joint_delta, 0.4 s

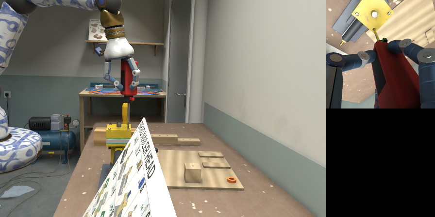R joints -6 19 -35 83 22 72 -47, 564 -137 313, 20 8 -98, 94 26 22, 31, tips 0 -16 142, 28 4 145, -22 13 144. Torso joints 573. Base. Camera 558 -982 400, 15 97 -18, 99 -14 3

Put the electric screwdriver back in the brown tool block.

R542513530472514533382485t499516491i460504482m536472466 B500500500
